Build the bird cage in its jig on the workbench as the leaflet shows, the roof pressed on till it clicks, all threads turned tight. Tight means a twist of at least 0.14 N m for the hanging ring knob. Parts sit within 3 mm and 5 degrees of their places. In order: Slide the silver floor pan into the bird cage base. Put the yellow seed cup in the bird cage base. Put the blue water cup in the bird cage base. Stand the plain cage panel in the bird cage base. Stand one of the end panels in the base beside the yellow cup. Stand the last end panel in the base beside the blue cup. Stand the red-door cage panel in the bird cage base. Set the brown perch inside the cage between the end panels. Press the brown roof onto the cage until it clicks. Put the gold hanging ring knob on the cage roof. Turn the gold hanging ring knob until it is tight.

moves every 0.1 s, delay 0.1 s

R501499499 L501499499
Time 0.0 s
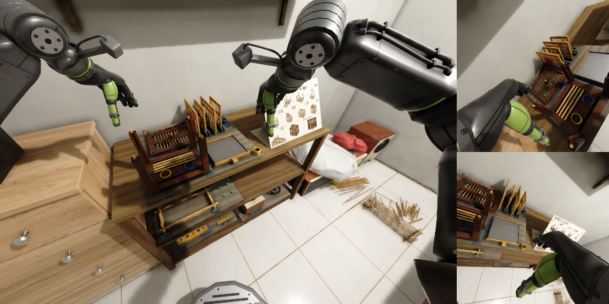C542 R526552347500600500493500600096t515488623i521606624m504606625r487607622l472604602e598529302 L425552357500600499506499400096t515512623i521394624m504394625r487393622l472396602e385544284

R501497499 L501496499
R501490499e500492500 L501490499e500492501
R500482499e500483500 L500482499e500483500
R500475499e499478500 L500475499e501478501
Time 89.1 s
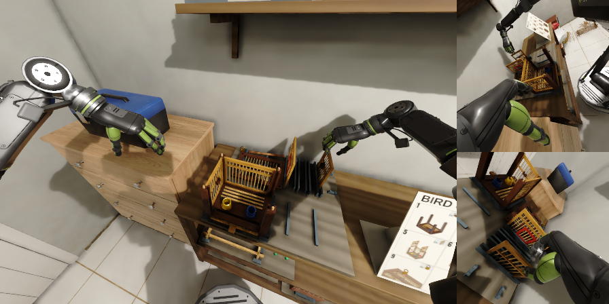C542 R610603370504598518403500523026t515526625i521567625m504568625r487568621l473570609e619555286 L437571336500600499400500493096t515512623i521394624m504394625r487393622l472396602e382559281

hold
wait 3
R497498499
hold
R498498499
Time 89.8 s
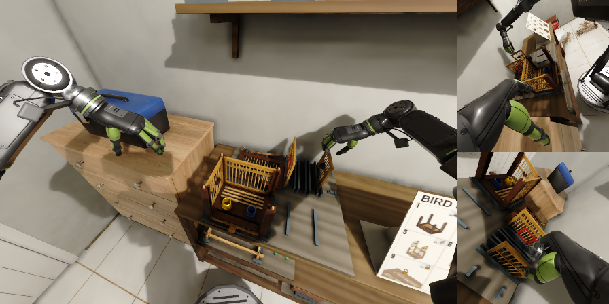C542 R610603370504598518403500523026t515526625i521567625m504568625r487568621l473570609e619554285 L437571336500600499400499493096t515512623i521394624m504394625r487393622l472396602e381559281

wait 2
R499500499
R499505498
R499511497
R499515497
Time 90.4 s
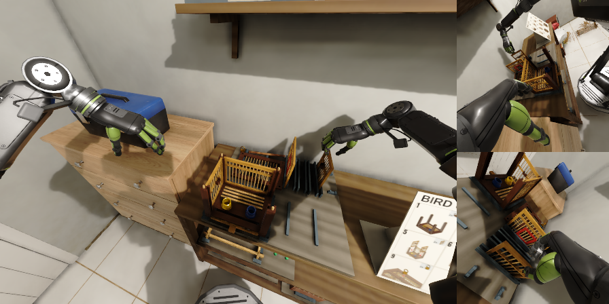C542 R609604370504598518403500523026t515526625i521567625m504568625r487568621l473570609e619555285 L437571336500600499400499493096t515512623i521394624m504394625r487393622l472396602e382559281

R499515498
R500509498
R500502499500500500500
hold
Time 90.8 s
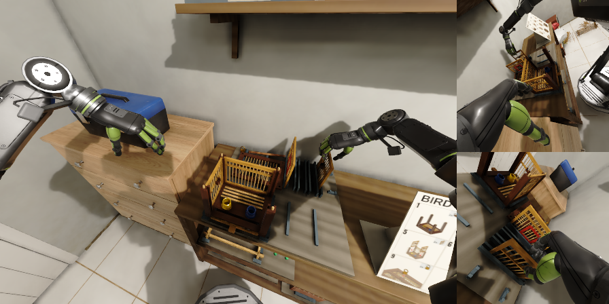C542 R609610369504598518403500523026t515526625i521567625m504568625r487568621l473570609e619557285 L437571336500600499400499493096t515512623i521394624m504394625r487393622l472396602e381559281

hold
Rt500506500i500495500m500496500r500495500l500495500
hold
Rt500506500i500495500m500496500r500495500l500495500
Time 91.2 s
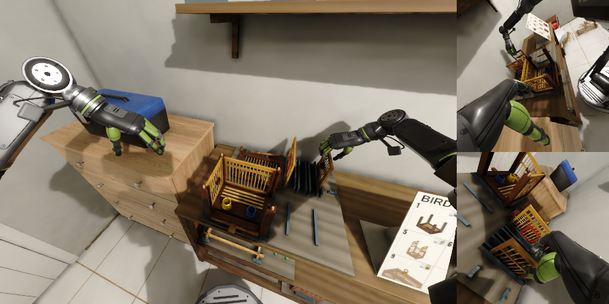C542 R610610369504598518403500523019t515530625i521564625m504565625r487564621l473566609e619557285 L437571336500600499400499493096t515512623i521394624m504394625r487393622l472396602e382559281

Rt500505500i500495500m500496500r500495500l500495500
Rt500505500i500495500m500496500r500495500l500495500
Rt500505500i500495500m500496500r500495500l500495500
Rt500505500i500494500m500496500r500495500l500495500
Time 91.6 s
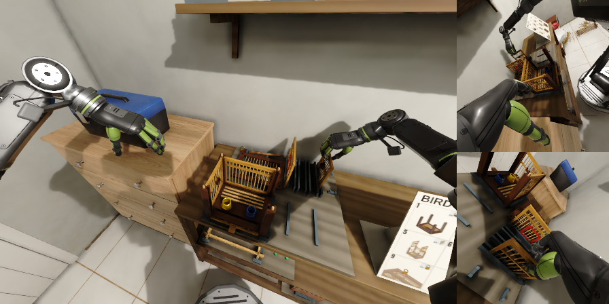C542 R610610369504598518403500523009t515535625i521559626m504561625r487559621l473561609e619557285 L437571336500600499400499493096t515512623i521394624m504394625r487393622l472396602e381559281

Rt500501500i500498500m500496500r500495500l500495500
Ri500500499m500496500r500495500l500495500
Rt500500499m500496500r500496500l500496500
Rm500495500l500497500
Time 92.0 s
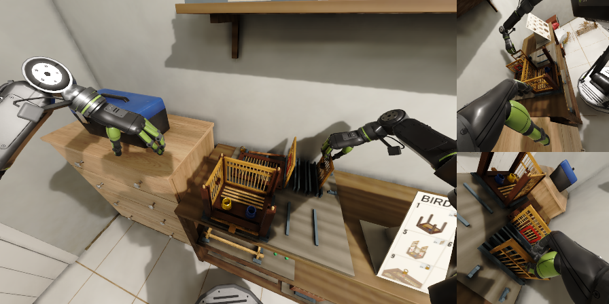C542 R610610369504598518403500523006t515535625i521557626m504556625r487553622l472555609e619557285 L437571336500600499400499493096t515512623i521394624m504394625r487393622l472396602e382559281

Rm500495500r501500500
Rt500506499i500499500m500501500r500499500
Rt501511497i500497499m500501499
Rt501515495i500495498m500499498r500498499
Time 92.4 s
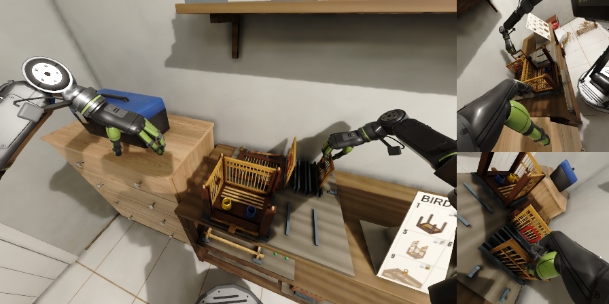C542 R610610369504598518403500523005t515535625i521557625m504555626r487552622l472553609e619557285 L437571336500600499400499493096t515512623i521394624m504394625r487393622l472396602e382559281

Rt501512496m500496498r501497499
Ri500494498r501496498
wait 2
R497485498r500497499
R494472496
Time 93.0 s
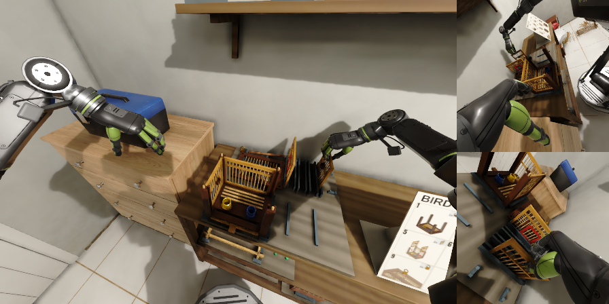C542 R609610369504598518403500523003t515537624i521557625m504555625r488552622l472553609e619557285 L437571336500600499400499493096t515512623i521394624m504394625r487393622l472396602e381559281

R484466489499500500500
R473468481498500500500
R466470476498500499500e511488482 Le501501501
R463472475e510489482
